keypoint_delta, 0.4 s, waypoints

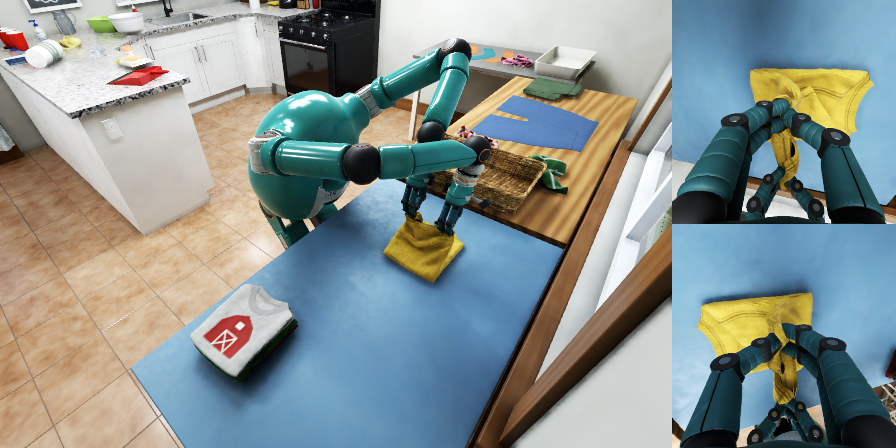R 301 652 703, -16 97 -18, -66 -24 -71, 0, tips 0 -11 145, 12 3 147, -12 4 146. L 215 653 787, -12 97 -19, 71 22 67, 0, tips 0 6 146, 12 -2 146, -12 -4 147. Base. Camera 1574, -2 66 75, 100 3 0

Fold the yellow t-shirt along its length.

R519530521493499492494497493t500524486i500480489m500481490 L519531522493498493493496494t500474484i500518490m500522488 B500500500
